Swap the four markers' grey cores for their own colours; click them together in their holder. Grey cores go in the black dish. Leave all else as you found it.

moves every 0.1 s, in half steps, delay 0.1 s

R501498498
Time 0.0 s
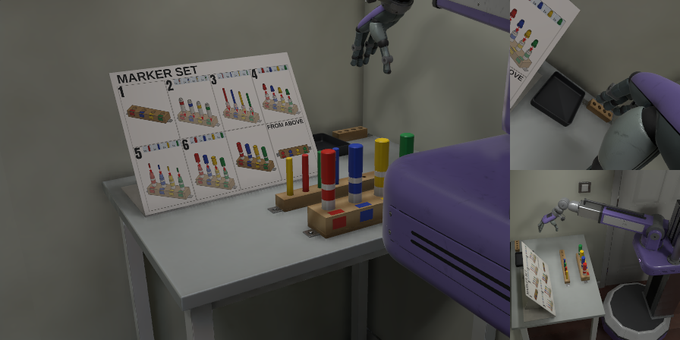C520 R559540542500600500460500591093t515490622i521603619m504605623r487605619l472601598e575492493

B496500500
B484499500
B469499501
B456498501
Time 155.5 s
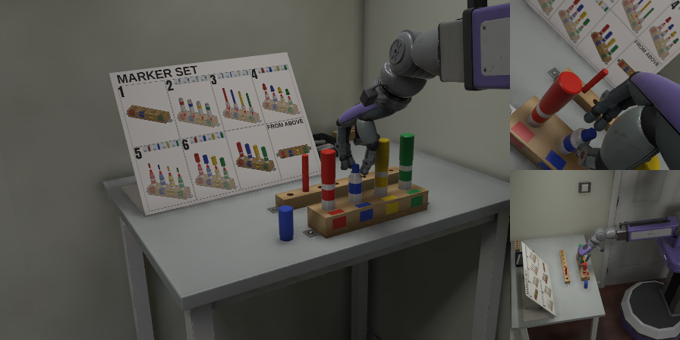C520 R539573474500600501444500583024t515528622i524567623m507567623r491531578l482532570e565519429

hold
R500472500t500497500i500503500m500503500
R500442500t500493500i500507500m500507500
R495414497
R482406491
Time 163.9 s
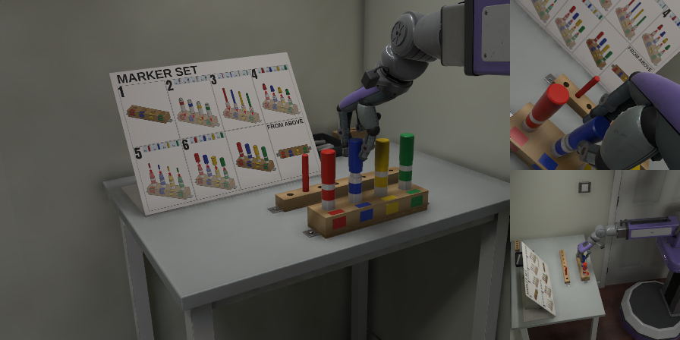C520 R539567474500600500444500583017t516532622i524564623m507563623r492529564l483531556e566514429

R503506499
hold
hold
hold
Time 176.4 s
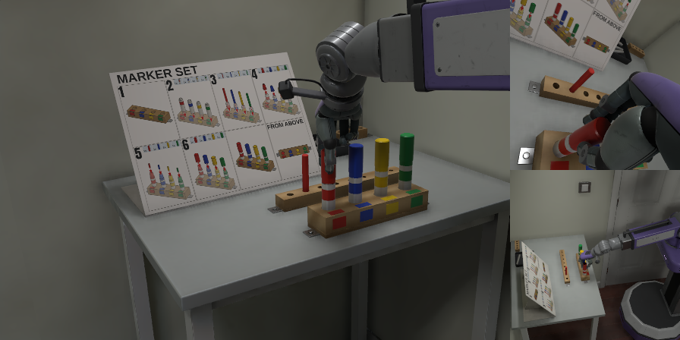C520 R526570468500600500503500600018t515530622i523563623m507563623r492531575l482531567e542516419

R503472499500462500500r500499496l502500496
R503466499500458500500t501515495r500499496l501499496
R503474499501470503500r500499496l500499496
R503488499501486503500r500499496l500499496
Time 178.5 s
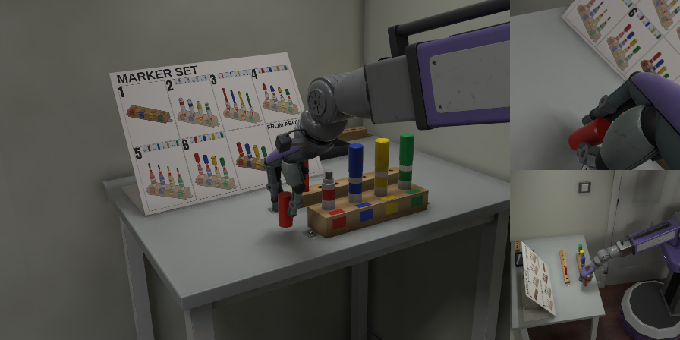C520 R506587460500600500444500583018t515530622i524562623m506563623r492529564l483531556e539531419

R503520499t501507498i499497499m500497499r500500499
R503508499500500500500t500502500i500499500m500499500r500500499l500500501
Rt500499500i500501500m500501500r499500500l499500500
Rm500501500r499500500l501500500
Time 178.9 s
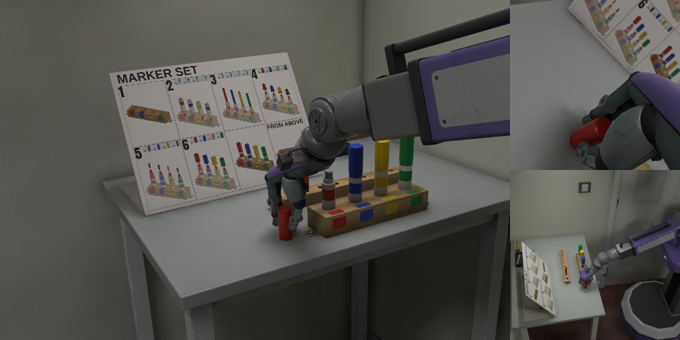C520 R506593460500600500444500583018t515529622i524563623m506563623r492529564l483531556e538535419

Rt500499500i500501500m500501500r500501500l501500500
Rt500499500i500501500m500502500r501500500l501500500
Rt500496500i500504500m500504500
Rt500493500i500509500m500507500r500500504l500501504
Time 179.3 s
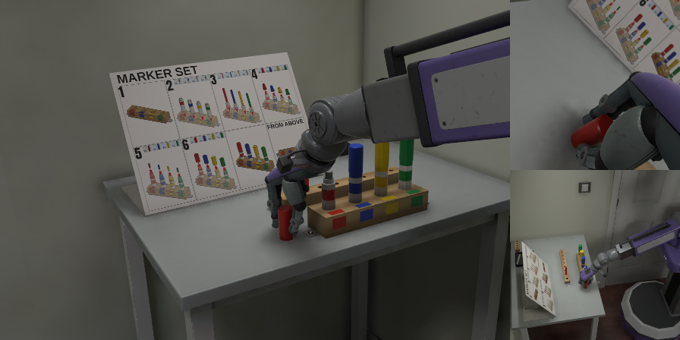C520 R506593460500600500444500583022t515528622i524564623m506565623r492529565l483531556e538536419

Rm500507500r499501507l500500508
Rt500497500i499505500l500500510
Rl500500505
Rr500501503l500500502
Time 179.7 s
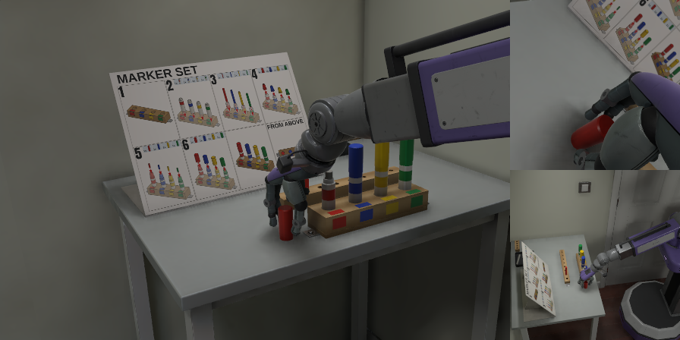C520 R506593460500600500444500583036t515521622i524573623m506573623r492530571l483531563e538536419

Rt500501500r500501503l500501502
Rr500501503
Rr500501503l500501502
Rl500501505
Rr500500502
hold
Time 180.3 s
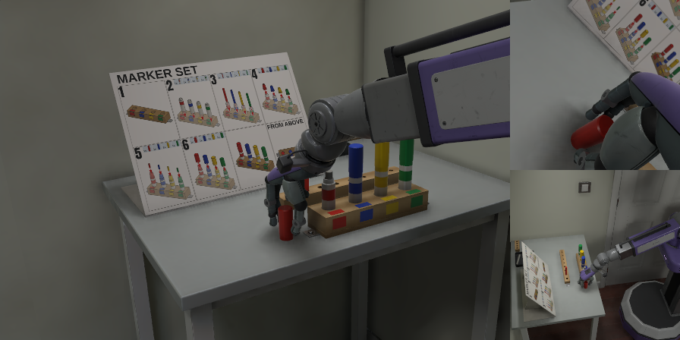C520 R506593460500600500444500583036t515522622i523573623m506573623r492532577l482532569e538536419

R503478499
R503450499
R500420500
R500398500t500501500i500495500m500499500
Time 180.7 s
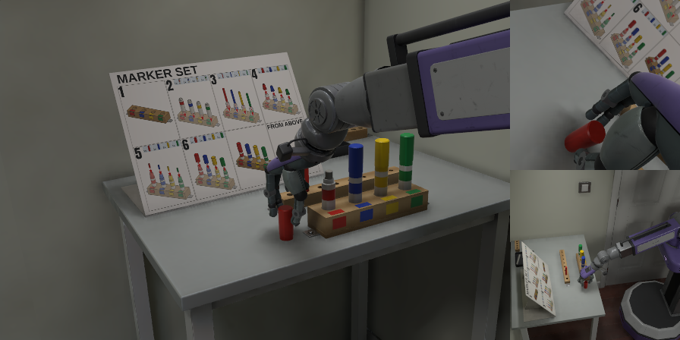C520 R506587460500600500444500583036t515522622i523573623m506573623r492531579l482532570e539532419

R512390504t500504500m500495500
R527392510t501505499i500494499m500497499r500500498l500500499
R553422519t500501500i500499500m500499500r500500499l500500501
R581462531t500501500i500501500m500499500l500500501
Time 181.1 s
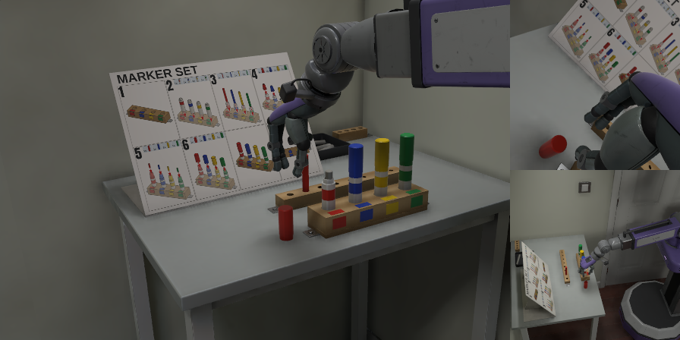C520 R509565461500600500444500583027t515526622i523567623m506570623r492532578l482532570e541515419

R588490535i500501500l500500501
R573498529
R543500516
R520500506
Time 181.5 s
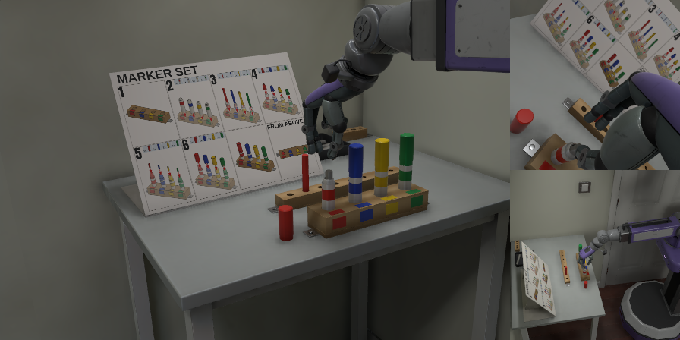C520 R525563468500600500444500583027t515526622i523568623m506569623r492532578l482532570e553511423

hold
hold
R503516499t500503500i500498500m500498500
R503534499t500504499l501500500
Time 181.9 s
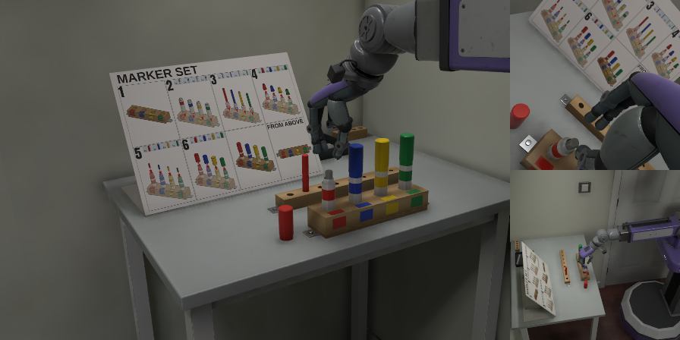C520 R526563468500600500444500583027t515526622i523568623m506569623r492532578l482532570e555511424

R503544499t500506498i500496499m500497499r500499496l501499497
R501542498t500499500i500499500m501500500r500500499l500500501
R501530498t500503500i500498500m500498500r500500499l501500500
R501516498t500503500i500498500r500499497l501500498
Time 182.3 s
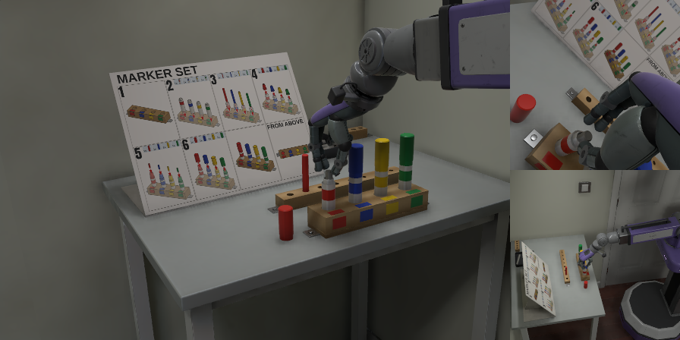C520 R526572468500600500444500583021t515530621i523565623m506567622r492531577l482532569e555518424

Rt500499501i500501500m500500501r500500501l500501501
R503500499m500501500
Rt500500501i500499500m500499500
Rt500505500i500496500m500495500
Rt500506500i500495500
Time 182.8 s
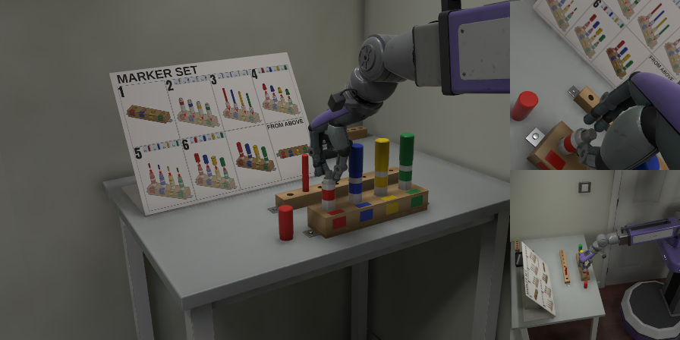C520 R526573468500600500444500583020t515530622i523565623m506566623r492531578l482532570e555519424

Rt500505500i500496499m500495500
Rt500504500i500496499m500495500
Rt500504500m500495500
Rt500500499i501500500m500494500
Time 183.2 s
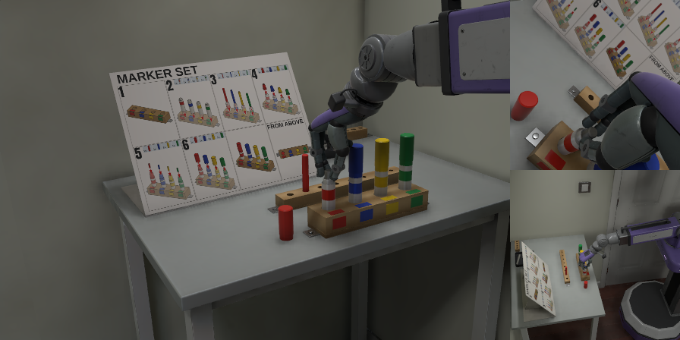C520 R526573468500600500444500583008t515536622i523559622m506559623r492531578l482532570e555519424

Rt500500499m500500499
hold
Ri499500500m500501499
Ri499502501
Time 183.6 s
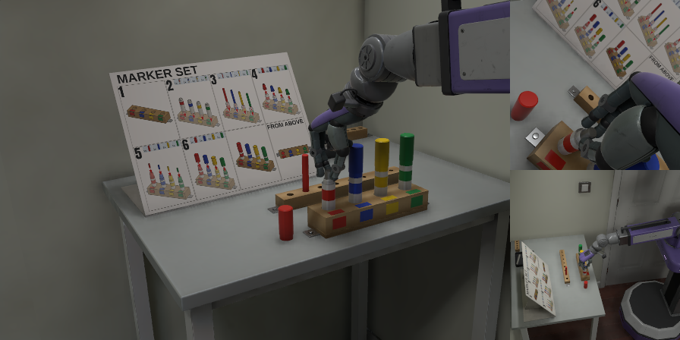C520 R526573468500600500444500583008t515535622i524559622m506558623r492531578l482532570e555519424

Rt500504498m500497499r500499498l501500499
Ri500502500r500499496l501499497
Rt500504499l501499496
Rr500499496l501499496
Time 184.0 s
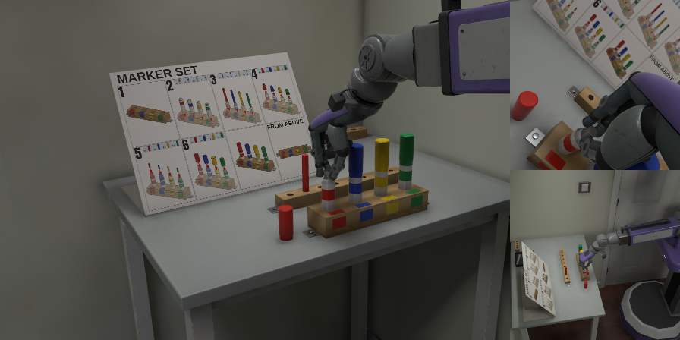C520 R526573468500600500444500583007t516537621i523561623m506558623r492531577l482532569e555519424

Rr500499496
Rm500497499r500499496l501500498
Ri500499500
R500492500r500500497
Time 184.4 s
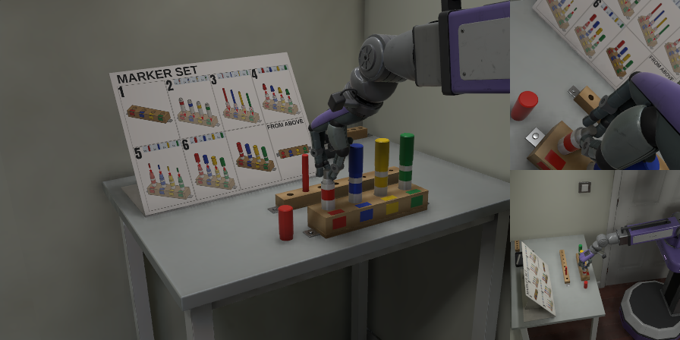C520 R526573468500600500444500583006t516538621i524562623m506557623r492530572l483531564e555519424

R500480500
R503462499
R503444499
R503432499
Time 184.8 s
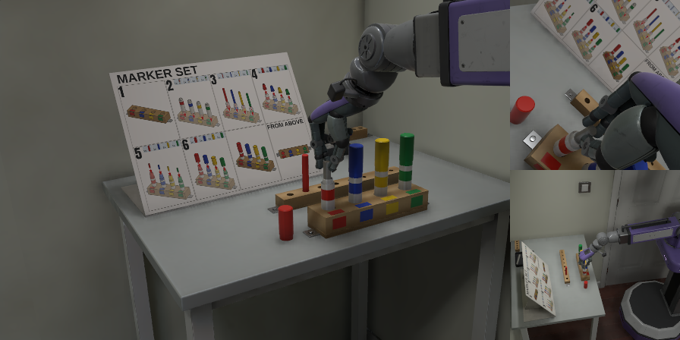C520 R526568468500600500444500583006t516538621i524561623m506557623r492530571l483531563e555516424

R500422500
R500424500
R502432501
R501442503
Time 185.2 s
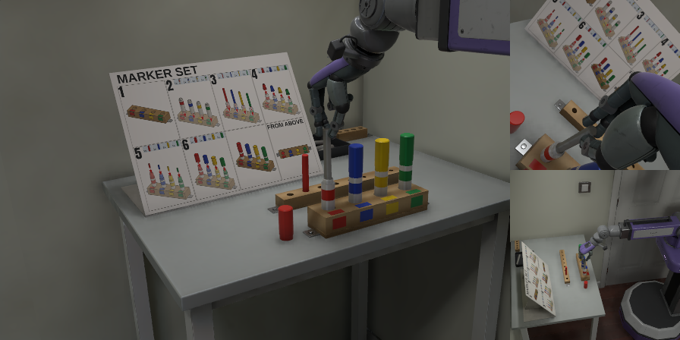C520 R526553468500600500444500583006t516538621i524561623m506557623r492530571l483531563e555505424

R497448510
R490460531500502500500
R481478565500504500500
R495494586500508500500
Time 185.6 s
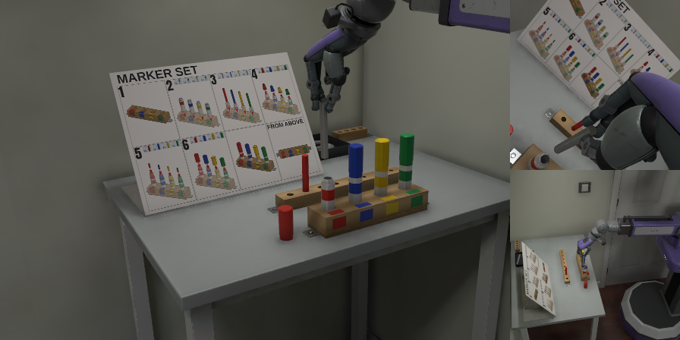C520 R524544472500600500445500583006t516538621i524561623m506557623r492530571l483531563e554496427

R526502593500512500500
R554502590502514501500
R567502587502516501500t499504499m500497499l501500500
R570502585500516500500r500500498
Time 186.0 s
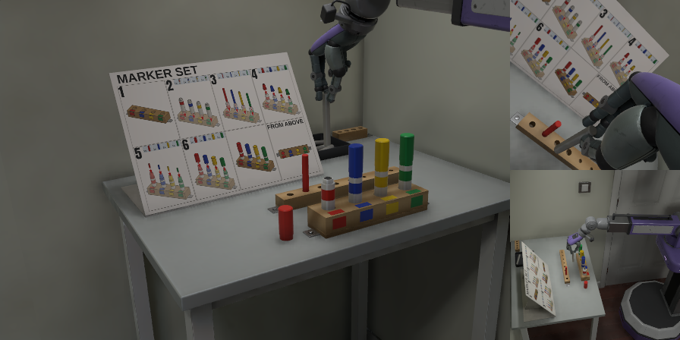C520 R530544491500600500452500588006t516538621i524561623m506557623r492530571l483531563e555495443

R571504583500516500500i500499500
R571504583503516499500m500496499
R571502583503516499500
R570502582501516498500
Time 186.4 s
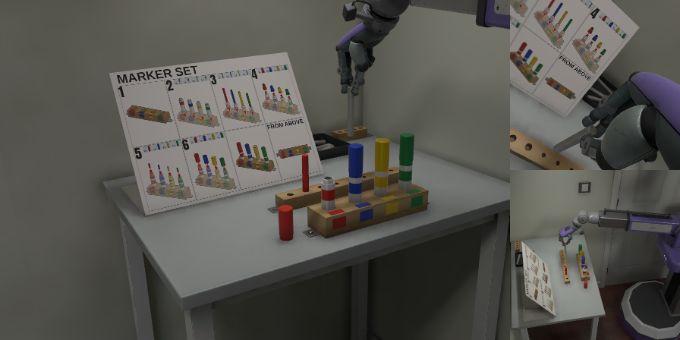C520 R545545509500600500462500593006t516538621i524561623m507557623r492530570l483531563e564496458

R568502581500516500500
R559502572502514501500
R549500558503512499500
R533498536501508498500
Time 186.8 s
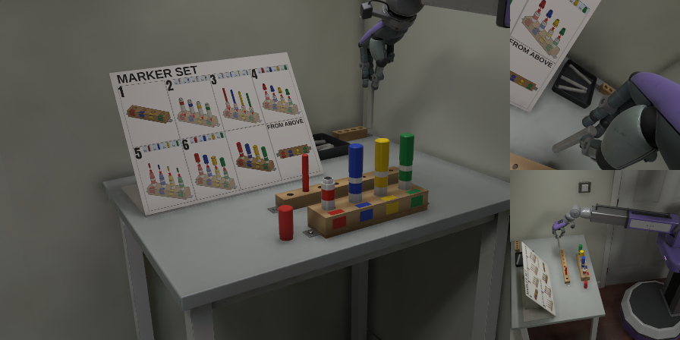C520 R557546525500600500472500596006t516538621i524561623m507557623r492530570l483531563e573497473

R515498515
hold
hold
hold
hold
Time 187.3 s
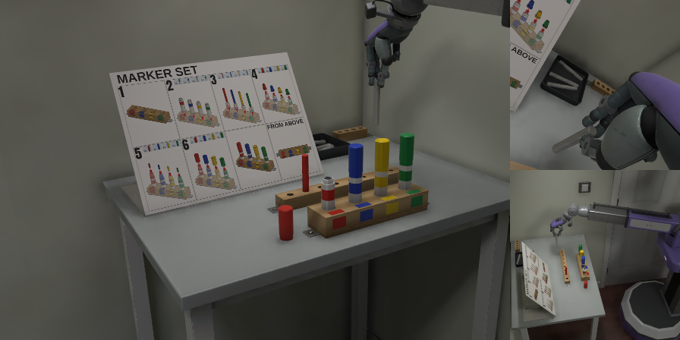C520 R560546528500600500474500597006t516538621i524561623m507557623r492530570l483531563e575497478

R499498497
hold
hold
hold
B503500500
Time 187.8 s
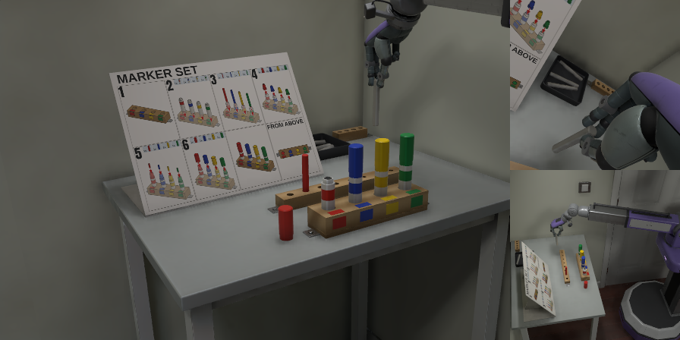C520 R560546528500600500474500597006t516538621i524561623m507557623r492530570l483531563e575497477

B513500500
B526500500
R498502504 B538500500
Rt500503499m499495498r499500498 B546501499
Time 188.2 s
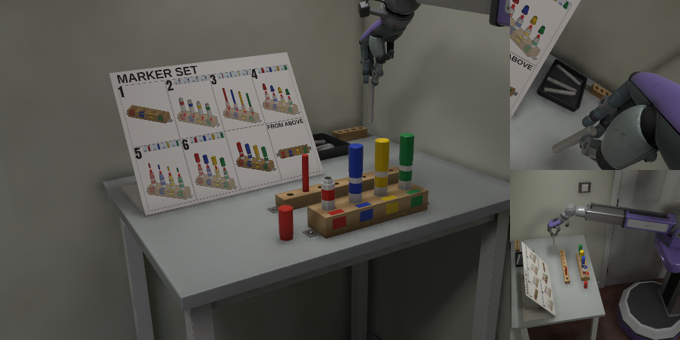C520 R557546534500600500474500597006t516538621i524561623m507557623r492530570l483531563e573497482

B550501499
B551501499
B547500500
B539500500
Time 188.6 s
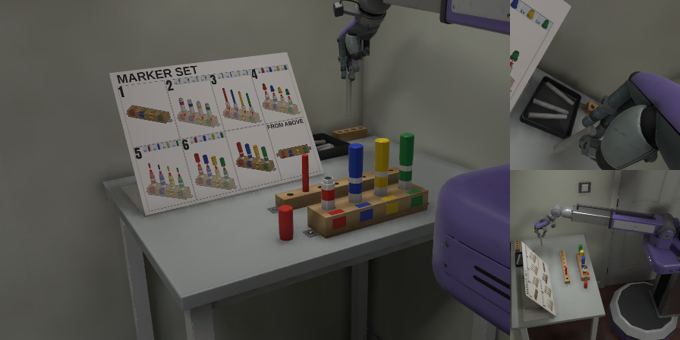C520 R549546555500600500475500597005t516538622i524561623m506556623r492530570l483531563e564497501

B528500500
B515500499
R503496495502500501500
hold
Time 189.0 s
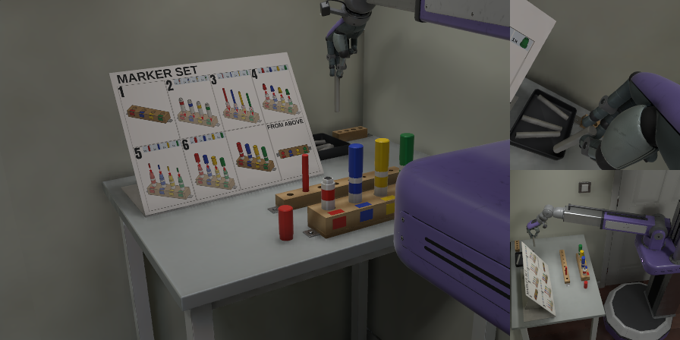C520 R545546564500600500475500597005t516538622i524561623m506556623r492530570l483531563e559497512

hold
R499500502
hold
hold
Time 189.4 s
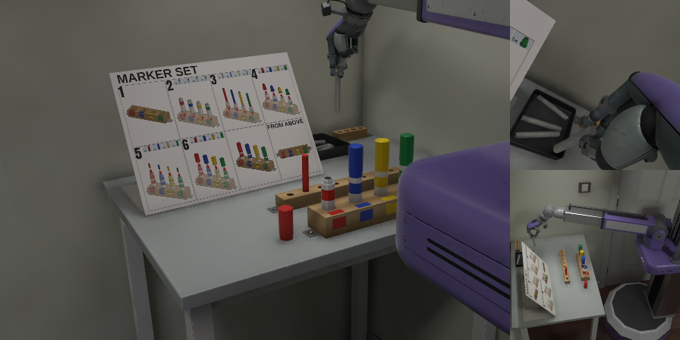C520 R545546564500600500475500597005t516538622i524561623m506556623r492530570l483531563e559497512

hold
R482512509505494503500t499504499i500498500l501500500
R460530520510486503500t499505499r500500497
R438548531513480505500l501500499
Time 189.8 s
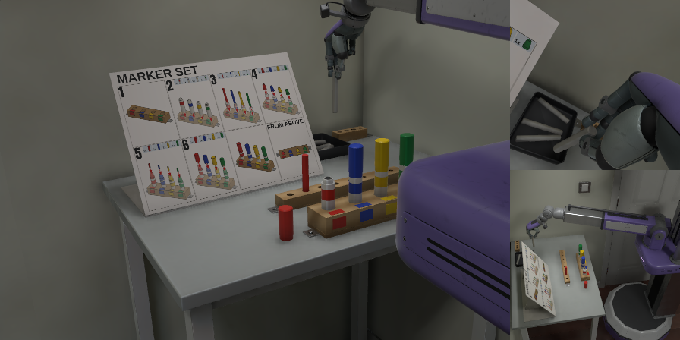C520 R542548565499600502472497596005t516538622i524561622m506556623r492530570l483531562e559498513

R427556536517476507500r500500498l501500500
R426568538518476509500
R435574533516478508500r500500498
R454576523511486506500l501500500
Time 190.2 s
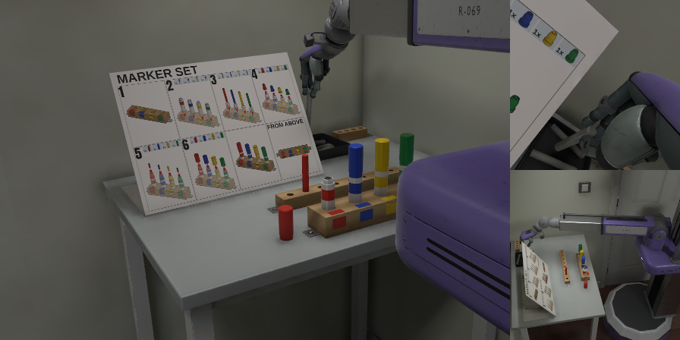C520 R528561573494599512457486589005t516538622i524560622m506556623r492530569l483531561e552511518

R476570512
R492554502
R502536501t499504499i499500500m500497499r499500499l501500501
R515520506r499500500l501500502
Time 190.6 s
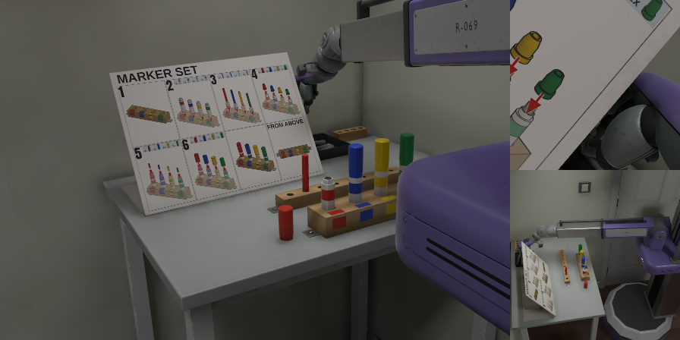C520 R523574576492599515454483587005t516538622i524560622m506556623r492529568l483531561e548525521

R527512512
R542512520i500499500
R550518524
R550528529i500497500m500497499r500501500
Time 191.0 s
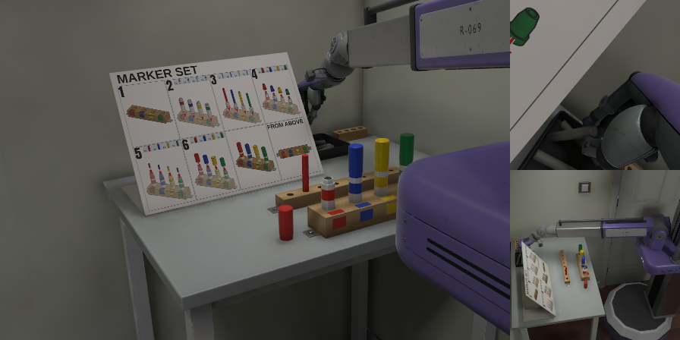C520 R529578579492598515454483587005t515538622i523561623m506555623r492529570l483531562e552529524

R549536531
R541544529
R536548526
R524548519
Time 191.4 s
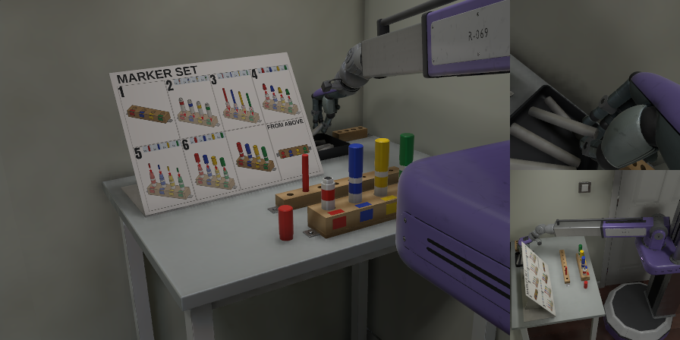C520 R538586585491598515454483587005t515538622i524561623m506554623r492530570l483531562e561535530

R515542515i500499500m500500499r500500499l500500501
R510526507t500499500i500501500m500501500r500500499
R504510500t500497501i500502500m500502501r499500500l501500500
Rt500496501i500502500m500502501r499500500l501500500
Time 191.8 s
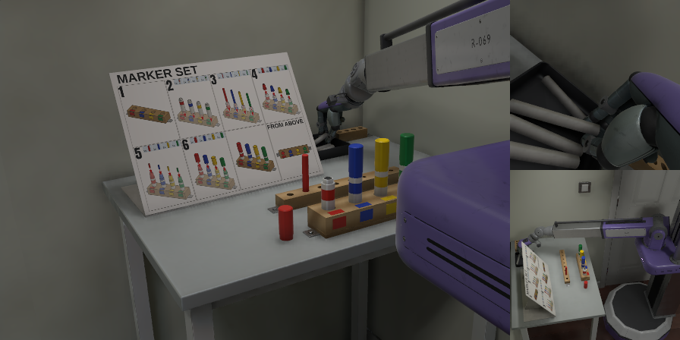C520 R541594588491598515454483587002t515540622i524560622m506553622r492530570l483530563e564543533

Rt500496501i500502501m500502501r501500500
Rt500496500i500502500m500502500r501500500
Rt500494500i500504500m500504500
Rt500490500i500507500m500509500r499500502l500500502
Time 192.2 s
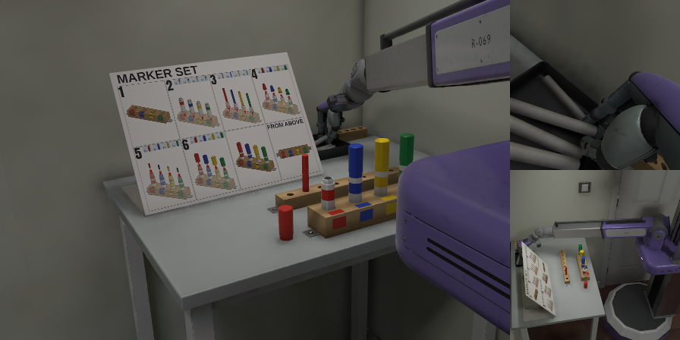C520 R541594588492598515454483587007t514537622i524563623m506556623r493530571l483530563e564543533

Rt501489500i500505500m500509500r499501503
Ri500502500r499500504l500500503
Ri500499500r500501504
Rt500501500i500498500r500501503l500501503
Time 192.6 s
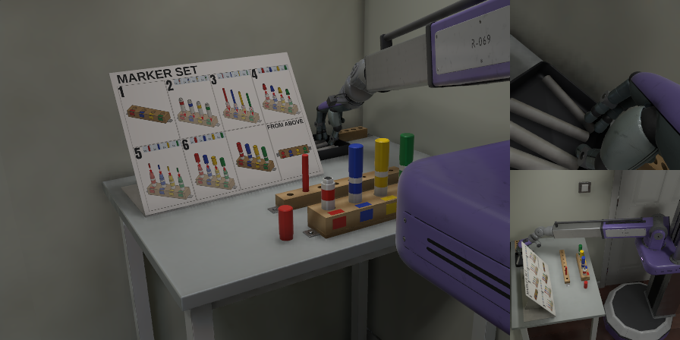C520 R541594588492598515454483587025t515526622i524568623m506565623r492531575l483530565e564543533

Rt500503500i500498500r500501502l499502505
hold
Rt500502500r500500501
hold
hold
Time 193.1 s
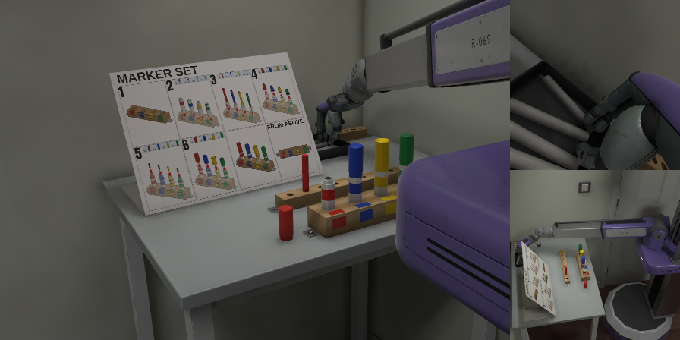C520 R541594588492598515454483587022t515529622i524566623m506566623r492532578l482532570e564543533

R501474498
R503448499
R508424498
R514412496
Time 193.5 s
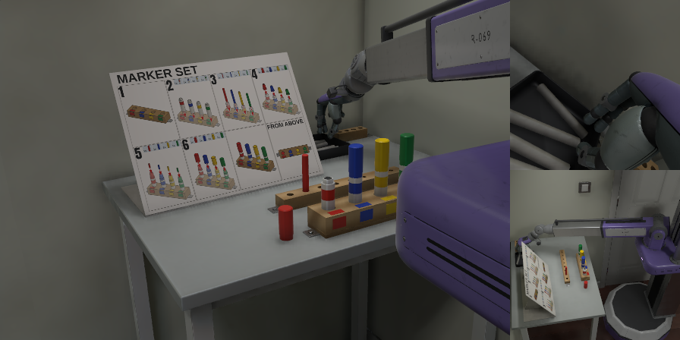C520 R541587588492598515454483587021t516529622i524566623m506566623r492532578l482532570e564539533

R523408492
R528414490
R527430492
R524450493
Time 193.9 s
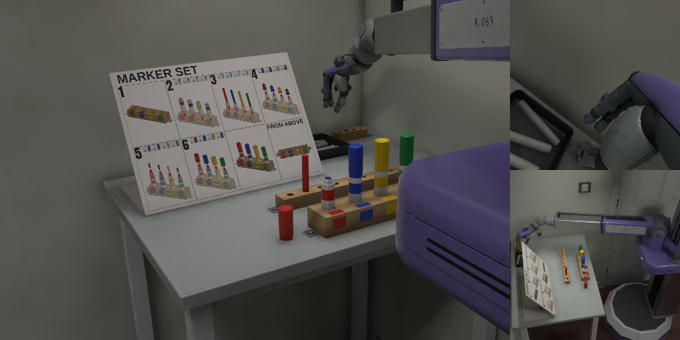C520 R545569586492598515454483587021t516529622i524566623m506566623r492532578l482532570e567524531

R516472495
hold
hold
hold
B496500500
